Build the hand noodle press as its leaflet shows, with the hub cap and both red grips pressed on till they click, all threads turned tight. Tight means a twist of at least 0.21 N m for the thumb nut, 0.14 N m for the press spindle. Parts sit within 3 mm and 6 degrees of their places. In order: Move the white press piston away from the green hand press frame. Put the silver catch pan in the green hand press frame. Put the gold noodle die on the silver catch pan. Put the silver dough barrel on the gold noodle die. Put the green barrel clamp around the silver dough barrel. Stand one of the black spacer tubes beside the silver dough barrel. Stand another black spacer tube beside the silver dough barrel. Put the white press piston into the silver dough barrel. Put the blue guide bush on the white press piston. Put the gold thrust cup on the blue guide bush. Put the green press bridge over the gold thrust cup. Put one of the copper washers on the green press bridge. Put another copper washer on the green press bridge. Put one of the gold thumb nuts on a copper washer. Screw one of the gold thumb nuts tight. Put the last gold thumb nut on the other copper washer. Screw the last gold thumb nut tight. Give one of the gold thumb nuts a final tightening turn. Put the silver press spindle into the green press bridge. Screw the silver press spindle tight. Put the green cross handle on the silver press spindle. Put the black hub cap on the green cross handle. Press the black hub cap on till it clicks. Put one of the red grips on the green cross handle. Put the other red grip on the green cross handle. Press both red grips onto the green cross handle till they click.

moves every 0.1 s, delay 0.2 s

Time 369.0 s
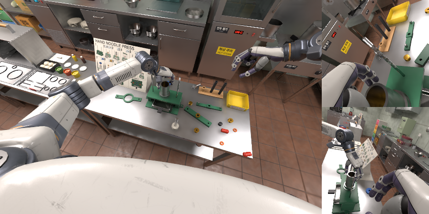C558 R582592349456590492434474571026t515526624i524567625m507567625r490540566l479539560e634567258 L507640374498600503411500454067t515494624i524412626m506412626r490460564l479461558e419592316 E509558

L500475500
L500483500
L500492500
hold
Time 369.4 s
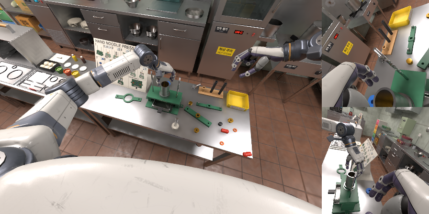C558 R582592349456590492434474571026t515526624i524567625m507567625r490540566l479539560e634567258 L507631374499600503411500454067t515494624i524412626m507412626r490460566l479461559e418590317 E509558

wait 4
L500501501
hold
hold
hold
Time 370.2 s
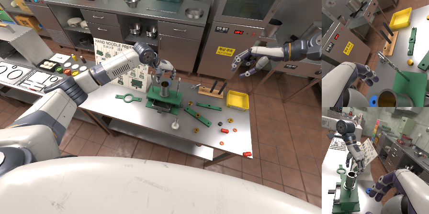C558 R582592349456590492434474571026t515526624i524567625m507567625r490540566l479539560e634567258 L507630374498600503411500454067t515494624i524412626m507412626r490460566l479461559e418589317 E509558

hold
Lt500502500i499497500m500499500r500500502
Lt500508500i498491500m499494500r500501515l501503507
Lt500514500i498487500m498487501r497485543l501499528
Lt500515499i498489500m498484500r497457553l497473546
Lt500510498i499493499m498488499r495433536l491438536
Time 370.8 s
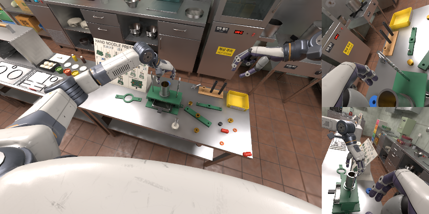C558 R582592349456590492434474571026t515526624i524567625m507567625r490540566l479539560e634567258 L507630374498600503411500454083t515502625i522403626m506406626r490461585l480464570e418589317 E509558

Li499496499r499453513l493442515
Lr501478500l498467497
Lr502491498l500488494
Ll500493496
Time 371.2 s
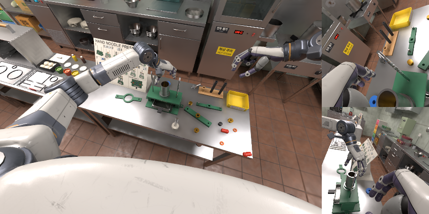C558 R582592349456590492434474571026t515526624i524567625m507567625r490540566l479539560e634567258 L507630374498600503411500454096t515511623i521396625m504394625r487400623l472403606e418589317 E509558

hold
hold
Ll499496498
Ll499496498
hold
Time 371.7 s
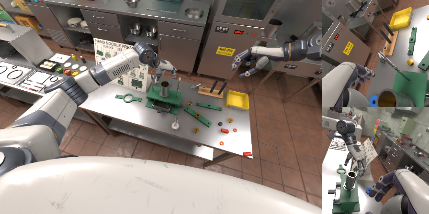C558 R582592349456590492434474571026t515526624i524567625m507567625r490540566l479539560e634567258 L507630374498600503411500454096t515512623i521396625m504394625r488393621l473399604e418589317 E509558

hold
hold
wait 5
L495497501500498500500
L488494502500495500500r500501500
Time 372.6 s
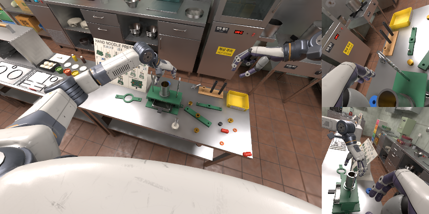C558 R582592349456590492434474571026t515526624i524567625m507567625r490540566l479539560e634567258 L507630374498600503411500454096t515512623i521396625m504394625r488393621l472396602e418589317 E509558

L475490503500490500500
L464487504500486499500t500499500i500499499m500501500l500501500
L454486505500482499500e466491487
L450487506500480499500t500499501i500499500m500502500r500501500l500501500e465490485
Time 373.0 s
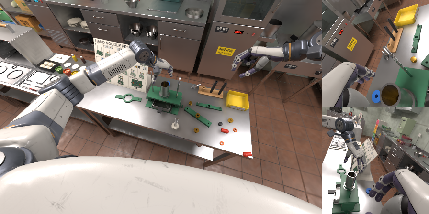C558 R582592349456590492434474571026t515526624i524567625m507567625r490540566l479539560e634567258 L499627375498600503417500444096t515512623i521396625m504394625r488394621l472396602e412588315 E509558

L450491506499480500500m500501500l500502501e467491484
L452494506499481500500i500498499m500501500e471493484
L459497505499483500500
L464500504499485500500t500499500m500501500r500501500l500501501
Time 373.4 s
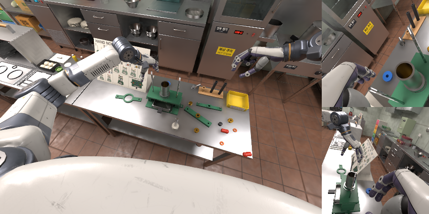C558 R582592349456590492434474571026t515526624i524567625m507567625r490540566l479539560e634567258 L481623377499600502434501425096t515511623i521396625m504395625r488395621l472398603e399585310 E509558

L464506504500485500500
L458513505500483500500i500501500m500501500
L455525506500482499500l500499500
L457535506499483499500
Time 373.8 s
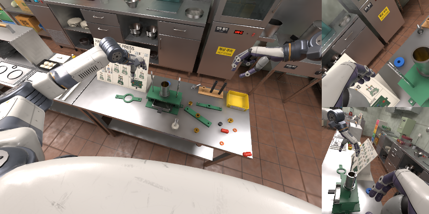C558 R582592349456590492434474571026t515526624i524567625m507567625r490540566l479539560e634567258 L468624379499600501449500414096t515510624i521396625m504396625r488396621l472399604e394584305 E509558

L462545505499485500500
L469550504500487500500
L474554503500489500500
L476555502500490500500
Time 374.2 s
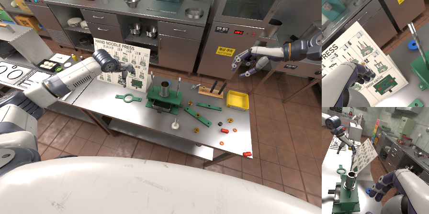C558 R582592349456590492434474571026t515526624i524567625m507567625r490540566l479539560e635567258 L451640381500600500470500405096t515510623i521398625m504397625r488396621l472399604e388588297 E509558

L480552502500492500500e504514493
L483548502500493500500
L489536502
L495524500
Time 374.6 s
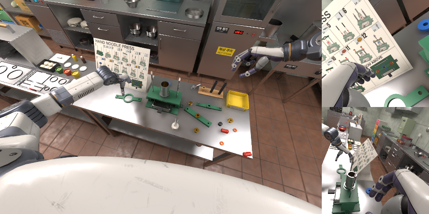C558 R582592349456590492434474571026t515526624i524567625m507567625r490540566l479539560e634567258 L443660382500600500481500402096t515510623i521398625m504397625r488396621l472399604e389594294 E509558

L499511500
hold
L500500500
hold
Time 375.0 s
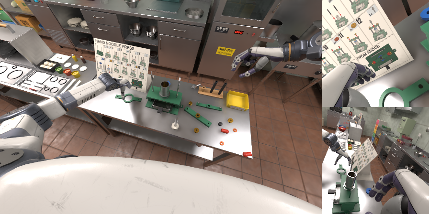C558 R582592349456590492434474571026t515526624i524567625m507567625r490540566l479539560e634567258 L442666382500600500482500402096t515510623i521398625m504397625r488396621l472399604e390596293 E509558

hold
L500505500500499500500
L500511500
L500521499
L500527499
L500530499
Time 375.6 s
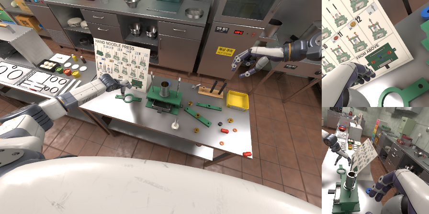C558 R582592349456590492434474571026t515526624i524567625m507567625r490540566l479539560e634567258 L442668382500600500483500401096t515510623i521398625m504397625r488396621l472399604e391598293 E509558

L500527500
L500523500
L500517500
L500509500
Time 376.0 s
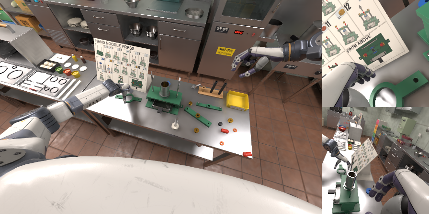C558 R582592349456590492434474571026t515526624i524567625m507567625r490540566l479539560e634567258 L442679382500600500483500401096t515510623i521398625m504397625r488396621l472399604e395602293 E509558

L500503500501500500500
hold
hold
L500500500t500492501i500506501m500507500r500507500l500505502
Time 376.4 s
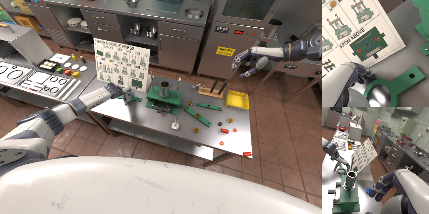C558 R582592349456590492434474571026t515526624i524567625m507567625r490540566l479539560e634567258 L442682382500600500483500401096t515510623i521398625m504397625r488396621l472399604e396603293 E509558

Lt500485501i500514501m500513500r500513500l500510504
Lt500486500i500514500m500513500r500513500l500511504
Lt500488500i500511500m500512500r500512500l500509502
Lt500498500i500499500m500504500r500505500l500501500
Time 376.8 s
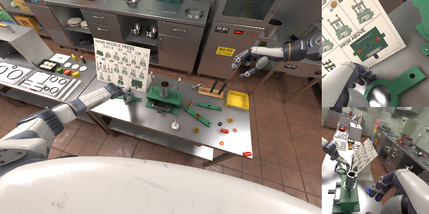C558 R582592349456590492434474571026t515526624i524567625m507567625r490540566l479539560e634567258 L442682382500600500483500401077t515499625i521408626m504406625r488406621l473409609e396603293 E509558

Lt500492501i500502501m500500501l499496499
Lt500485501i500505501m500501500
Lt500482500i500508500m500502500
Lt501485500i500509500m500505499
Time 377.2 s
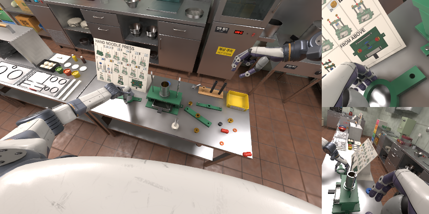C558 R582592349456590492434474571026t515526624i524567625m507567625r490540566l479539560e634567258 L442682382500600501483501401075t515498624i521408626m504408625r488413621l473414610e396603293 E509558

hold
L500499500
L500494500
L501486500
L503471500
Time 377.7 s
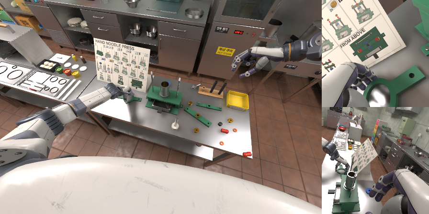C558 R582592349456590492434474571026t515526624i524567625m507567625r490540566l479539560e634567258 L442682382500600500483500401073t515496625i521408625m504408625r488413621l472411609e396603293 E509558

L506458500e486483503
L510447499
L511443499
L513441498500501500500
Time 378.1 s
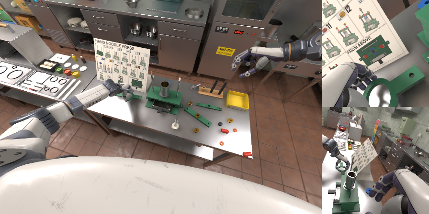C558 R582592349456590492434474571026t515526624i524567625m507567625r490540566l479539560e634567258 L443671382500600501483501401073t515496625i521408625m504408625r488413621l472411609e391598293 E509558

L513441499
L513440499
L512440499499501500500e495478511
L512440498
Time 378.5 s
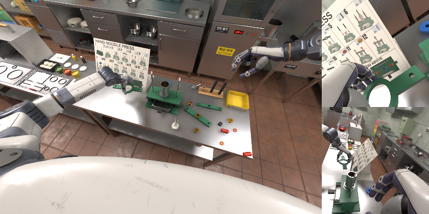C558 R582592349456590492434474571026t515526624i524567625m507567625r490540566l479539560e634567258 L448649381500600501483501402073t515496625i521408625m504408625r488413621l472411609e388591295 E509558

L513440499
L514441498500501500500
L517442498
L522445497500502500500
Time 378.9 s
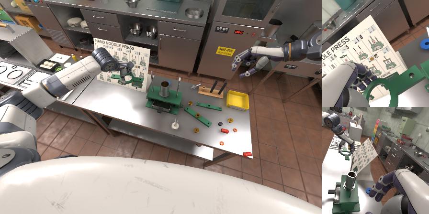C558 R582592349456590492434474571026t515526624i524567625m507567625r490540566l479539560e634567258 L453626381500600500482500402073t515496625i521408625m504408625r488413621l472411609e388584300 E509558

L529449497499502500500
L538459496499503500500
L544470496500503500500
L543484495500503500500
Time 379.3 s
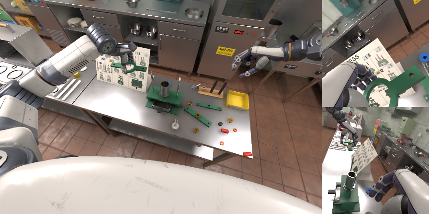C558 R582592349456590492434474571026t515526624i524567625m507567625r490540566l479539560e635567258 L461606380500600500480500402073t515496625i521408625m504408625r488413621l472411609e394579308 E509558

L539493496500502500500e525498518
L541499495500502500500
L548502495500503500500
L555508493500504500500
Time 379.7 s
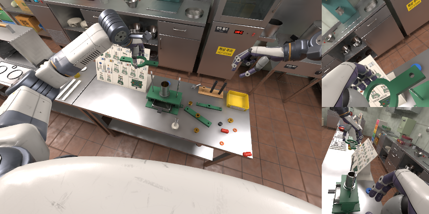C558 R582592349456590492434474571026t515526624i524567625m507567625r490540566l479539560e634567258 L477600378500600500476500403073t515496625i521408625m504408625r488413621l472411609e404579315 E509558

L557512493500504500500
L552518494500503500500
L544521495500503500500
L527521497
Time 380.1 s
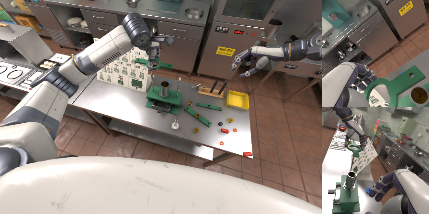C558 R582592349456590492434474571026t515526624i524567625m507567625r490540566l479539560e634567258 L497603375500600500472500404073t515496625i521408625m504408625r488413621l472411609e419582321 E509558

L513517498t499486500i499510501m501505500
L503510499
hold
hold
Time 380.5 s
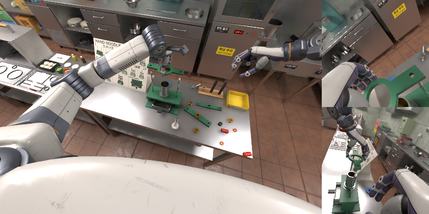C558 R582592349456590492434474571026t515526624i524567625m507567625r490540566l479539560e634567258 L507611374499600500470500405073t515496625i521408625m504408625r488413621l472411609e425585321 E509558

L500499500
hold
L500500500
L500503499500499499500t502486500e497499500
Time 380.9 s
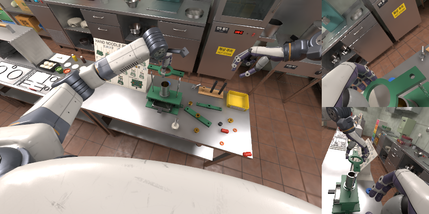C558 R582592349456590492434474571026t515526624i524567625m507567625r490540566l479539560e634567258 L507611374500600500470500405073t514496625i521408626m504408625r488413621l472411609e425585321 E509558

L500505498
L500506498500499498500
L500505498500499498500
L499506499
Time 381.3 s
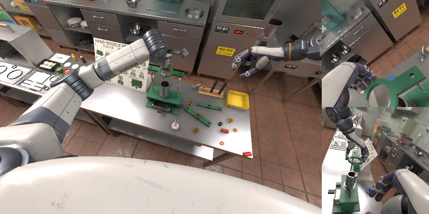C558 R582592349456590492434474571026t515526624i524567625m507567625r490540566l479539560e634567258 L507613374501600500471500404073t515496625i521408626m504408625r488413621l472411609e424585321 E509558

L499506500
L500506500
L500506500
L500506500
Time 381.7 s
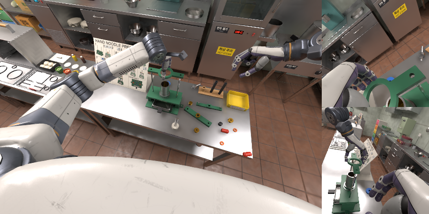C558 R582592349456590492434474571026t515526624i524567625m507567625r490540566l479539560e634567258 L507615373502600500472501404073t515496625i521408626m504408625r488413621l472411609e423587320 E509558

L500506500
L500506500
L500505500
L500505500
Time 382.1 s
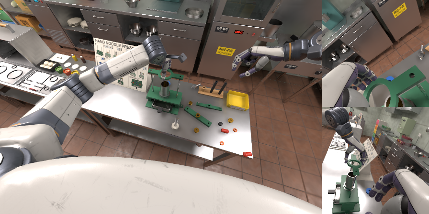C558 R582592349456590492434474571026t515526624i524567625m507567625r490540566l479539560e634567258 L507618373502600500471501404073t515496625i521408626m504408625r488413621l472411609e423588319 E509558

L500505500
L500506500
L500506500
L500506500
